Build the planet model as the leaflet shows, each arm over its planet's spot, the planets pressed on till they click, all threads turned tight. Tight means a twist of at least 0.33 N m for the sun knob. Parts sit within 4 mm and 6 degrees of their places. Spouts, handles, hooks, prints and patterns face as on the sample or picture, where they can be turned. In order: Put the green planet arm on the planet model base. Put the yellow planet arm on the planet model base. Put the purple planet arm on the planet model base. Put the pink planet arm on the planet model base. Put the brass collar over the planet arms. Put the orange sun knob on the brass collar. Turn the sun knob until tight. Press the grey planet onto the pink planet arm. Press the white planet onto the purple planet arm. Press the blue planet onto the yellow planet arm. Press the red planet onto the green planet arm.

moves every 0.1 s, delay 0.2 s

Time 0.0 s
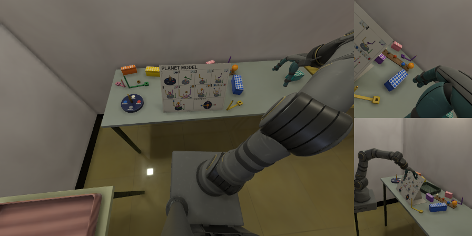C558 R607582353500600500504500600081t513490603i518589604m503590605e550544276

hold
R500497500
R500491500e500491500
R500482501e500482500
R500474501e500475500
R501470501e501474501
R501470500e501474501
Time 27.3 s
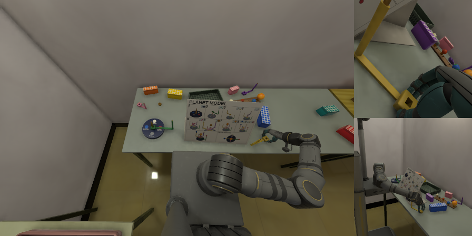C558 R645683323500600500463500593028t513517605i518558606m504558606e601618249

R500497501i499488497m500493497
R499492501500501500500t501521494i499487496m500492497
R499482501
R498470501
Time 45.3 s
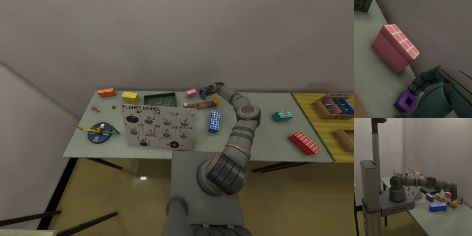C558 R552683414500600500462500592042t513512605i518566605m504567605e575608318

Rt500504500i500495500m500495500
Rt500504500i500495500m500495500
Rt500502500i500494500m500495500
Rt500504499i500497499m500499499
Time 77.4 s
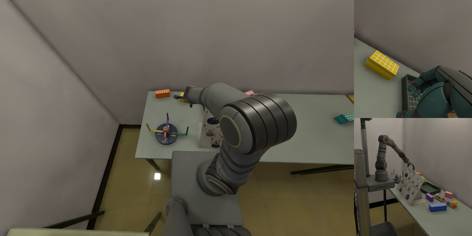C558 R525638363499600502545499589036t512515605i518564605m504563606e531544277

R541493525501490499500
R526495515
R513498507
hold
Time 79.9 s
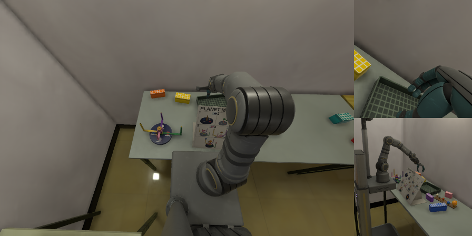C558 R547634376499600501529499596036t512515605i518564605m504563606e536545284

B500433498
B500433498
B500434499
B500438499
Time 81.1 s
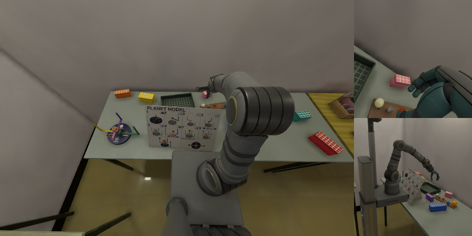C558 R546634376499600501529499596036t512515605i518564605m504563606e534545284

hold
hold
hold
R511503504500498500500m500501500
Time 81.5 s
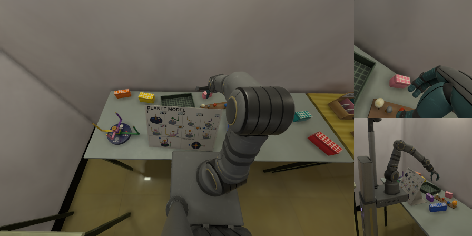C558 R546634376499600501529499596036t512515605i518564605m504563606e535545284

R523506508500496500500t500494500i500506500m500506500
R540512514500492500500t500489500i500511500m500512500
R552516518500489500500e535511525
R561519520500487500500
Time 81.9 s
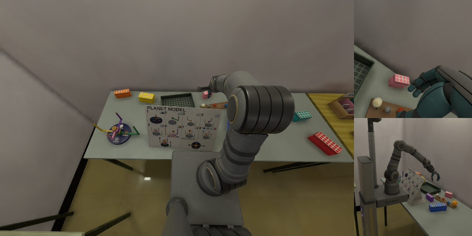C558 R550635377499600501527499596038t512514605i518565605m504565606e537546285

R564520521500487500500
R564520521500487500500
R563520521500487500500
R563522520501487499500
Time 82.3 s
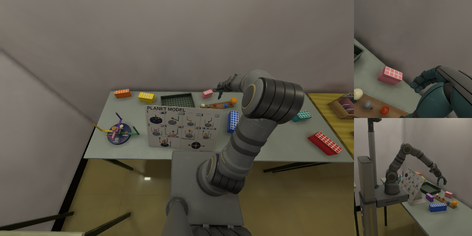C558 R569642383499600500513500599058t512504605i518574605m504575606e551551294

R562525519501487499500
R558530518501487499500
R551533516500488499500
R537531512500490499500
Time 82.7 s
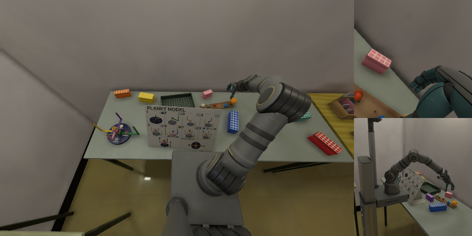C558 R591649390499600500496500600058t512504605i518575605m504575606e569564301

R523526507500493499500
R511516503
hold
hold
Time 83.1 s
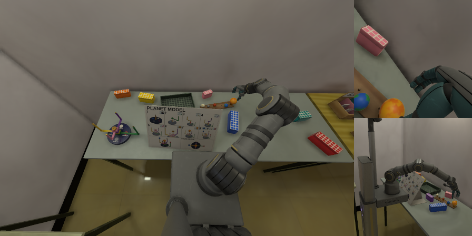C558 R605660394500600500483500599058t512504605i518575605m504575606e580580307

hold
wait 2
R499499500
R499498501
hold
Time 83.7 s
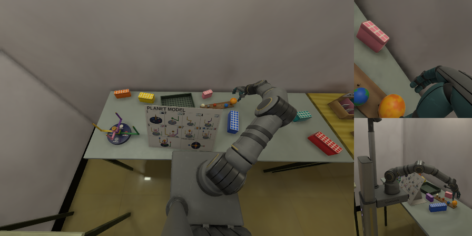C558 R607662395500600500482500598058t512504605i518575605m504575606e580582307

hold
R500500500
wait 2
R500507499
R500515498500500501500
R500523498
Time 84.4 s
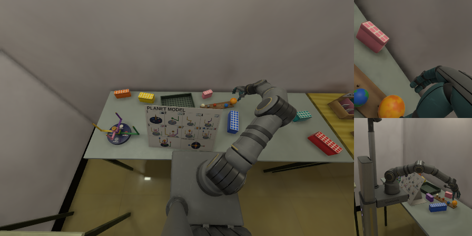C558 R606662395500600500482500598058t512504605i518575605m504575606e580582307

R500525499
R500522499
R500516499
R500509500
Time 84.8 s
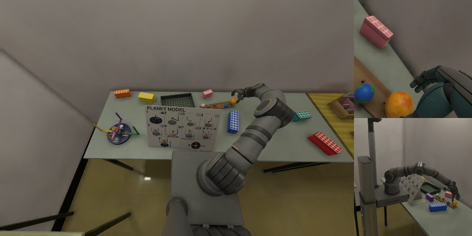C558 R606669394499600500482500598058t512504605i518575605m504575606e582586308

hold
hold
hold
Rt500502500i500497500m500497500
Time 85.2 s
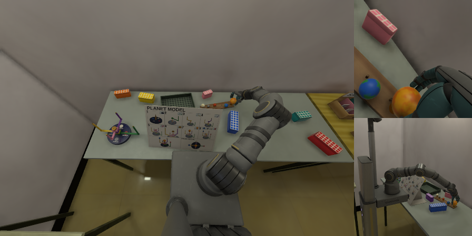C558 R606673394499600500482500598058t512504605i518575605m504575606e582589308

R500500500t500504500i500495500m500495500
Rt500504500i500495500
Rt500504500i500495500m500495500
R500500500t500504500i500495500m500495500
Rt500504500i500495500m500494500
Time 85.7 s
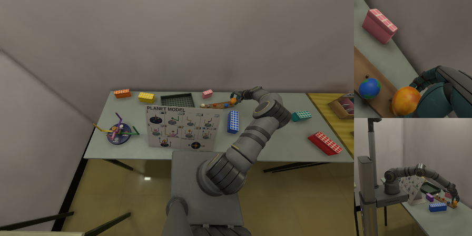C558 R606673394499600500482500598050t512507605i518570605m504571606e582589308

Rt500504500i500495500m500494500
Rt500499500i501500500m500494500
Rt500503500i500498500m500499499
Rt501511499i500495499m500498499
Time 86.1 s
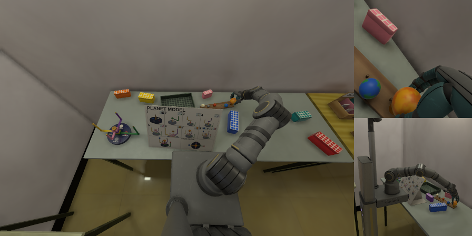C558 R606673394499600500482500598043t512510605i518565605m504565606e583589308

Rt501518497i499490498m500496498
R500499500t501517497
R500496500t501517497i499489498m500493498
R500492500500499500500i500488498
R497482499500497500500
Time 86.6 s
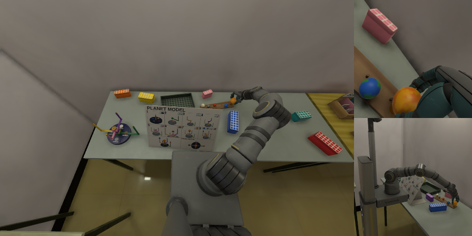C558 R606673394499600500482500598040t513512604i518565605m503565605e582589308

R492473498500493500500
R480463495500488500500
R468459492500483500500
R455460489500479500500
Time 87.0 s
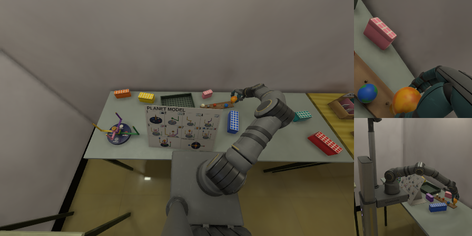C558 R605667394500600500477500597040t513512604i518564605m503565605e582586307

R446465487500477500500
R440471485500476500500
R438475484500476500500
R437477483500475501500
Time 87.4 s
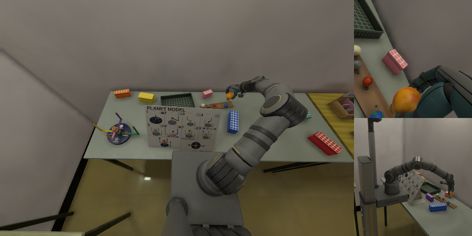C558 R589653390500600500454500589040t513512604i518564605m503565605e579574303

R436479483499475501500
R436480482499476501500
R435481482499476500500
R436481482500476500500
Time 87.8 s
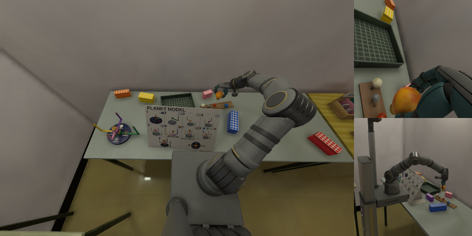C558 R567645385500600500430500571040t513512604i518564605m503565605e574566299

R436482482500476500500
R438482482500477501500
R441483483500478501500
R452486485499482501500
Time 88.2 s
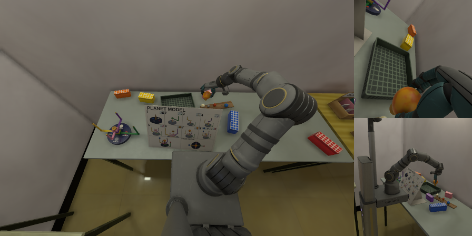C558 R543639379501600500412500547040t513512604i518564605m503564605e568560298

R466490489499487500500
R482495494500493500500t500517497i499489498
hold
R499499500500499501500
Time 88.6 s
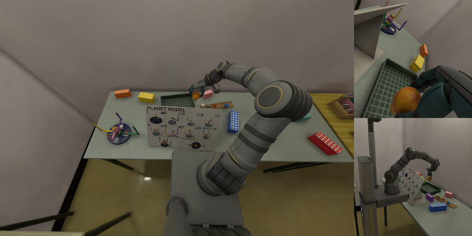C558 R527634374500600500404500528040t513512604i518564605m503564605e563557298

hold
hold
B500501500
B500507500
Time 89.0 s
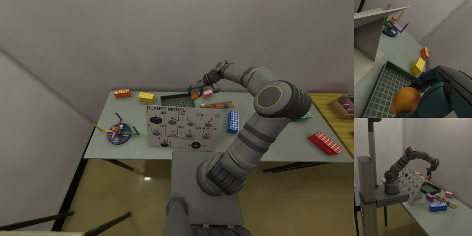C558 R526634374500600500404500526040t512512604i518564605m503565605e563557298

B500519500
B500534500
B500546500
B500555501
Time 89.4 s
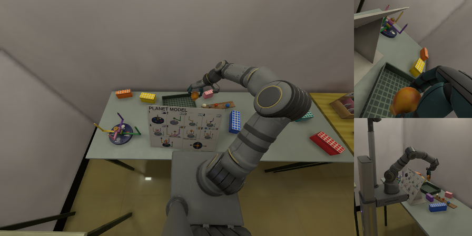C558 R526634374499600500404499527040t512512604i518564605m503565605e563557298

B500561501
B500563500
B500561500
B500556501
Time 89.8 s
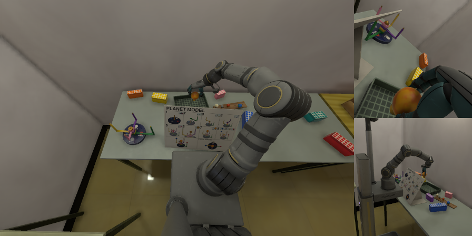C558 R526634374499600500404499527040t512512604i518564605m503565605e566557298

B500548501
B500537500
B500524500
B500510500
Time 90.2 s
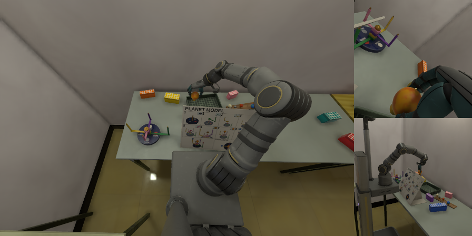C558 R527634374500600500404500527040t512512604i518564605m503565605e566557298

hold
hold
R495499498500498500500 B500501500
R486499494500496500500
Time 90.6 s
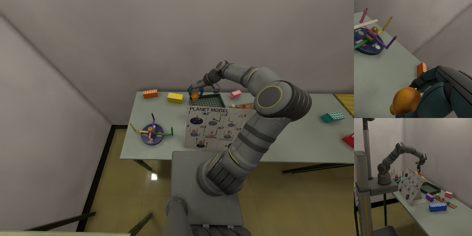C558 R527634374499600500404499527040t512512604i518564605m503565605e563557298

R474499487500493500500
R464500481500489500500
R453501475500486500500
R445502471500483500500
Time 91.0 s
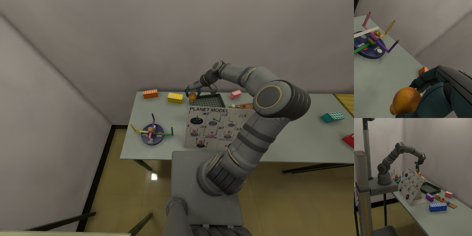C558 R521634371500600500402500521040t512512604i518564605m503565605e562557298

R442503467500482500500
R442504465500482500500
R443505464500482500500
R443506464500482500500
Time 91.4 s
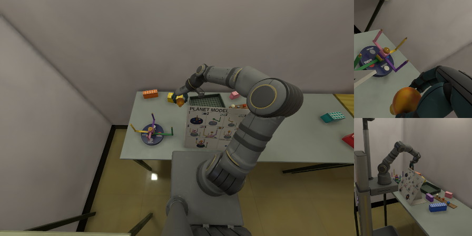C558 R501635361500600500400500501040t512512604i518564605m503565605e557555299

R443507463500482501500
R444508463500482501500
R446511463500482501500
R449514465500483500500
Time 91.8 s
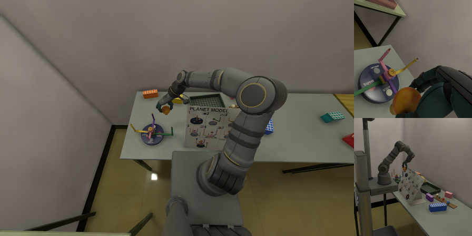C558 R480638348500600500402500478040t512512604i518564605m503565605e551555302

R457517470500485500500
R466517476500488500500
R478515484500491501500
R488511491500494501500
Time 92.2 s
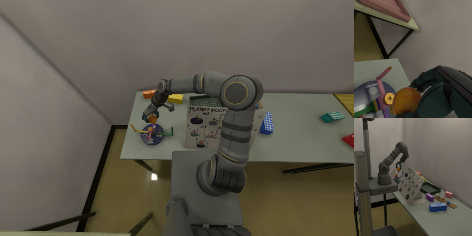C558 R463643336500600500409500459040t512512604i518564605m503565605e542559308

R496506497
hold
hold
R501499500
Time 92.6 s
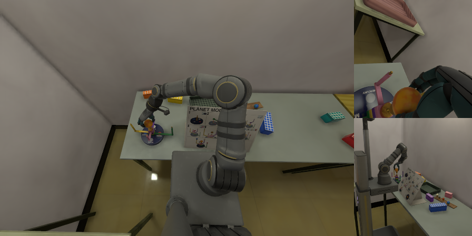C558 R458647333500600500412500453040t512512604i518564605m503565605e538563312

hold
hold
hold
R502499500
R503499500
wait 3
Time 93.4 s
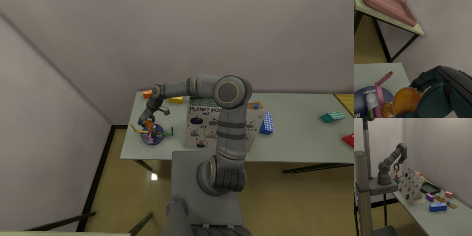C558 R459647333499600500412500453040t512512604i518564605m503565605e539562312

hold
R500501499500500499500
R499503498
R499505499
R500505499
R501505500
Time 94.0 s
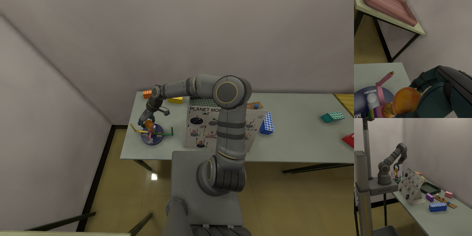C558 R458648332500600500412500453040t512512604i518564605m503565605e538563312

R501505500
R501505500
R500504500
R501504500
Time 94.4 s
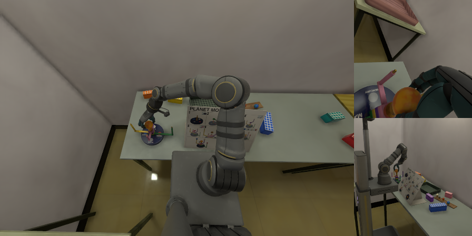C558 R458650332500600500412500453040t512512604i518564605m503565605e538563312

R501504500
R501503500
hold
R501499500
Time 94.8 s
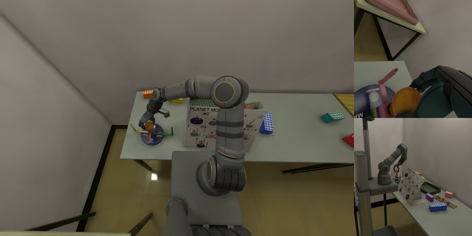C558 R458652332500600500412500453040t512512604i518564605m503565605e538564313

hold
Rt502517497m501493499
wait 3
R502499500t502518497i499488498
Rt502520497i499487498e493494495
Rm500492499e485489489
Re479486485
Re477487483
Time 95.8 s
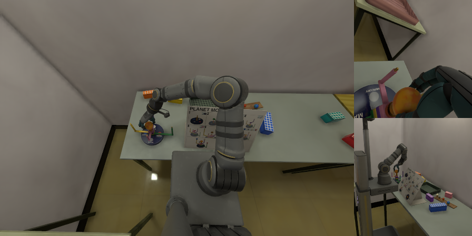C558 R458652332500600500412500453040t512512604i518564605m504565606e537564313

R501499500500500500500e477489483
Re477490483
Re477492484
R501499500500501500500e479493484
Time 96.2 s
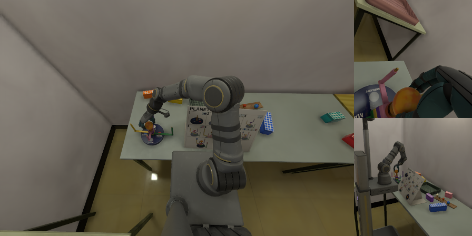C558 R458652332500600500412500453040t512512605i518564605m503565606e530559308

R501500500500507500500e487493486
R501501500500516500500
R500501500500533500500
R500502500500550500500
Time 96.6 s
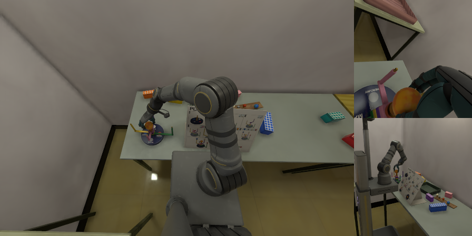C558 R458652332500600499410500457040t512512605i518564605m503565606e523557302

R500502501500561500500
R500502501500565499500
R500501502500566499500
R500501502500566500500e493494481
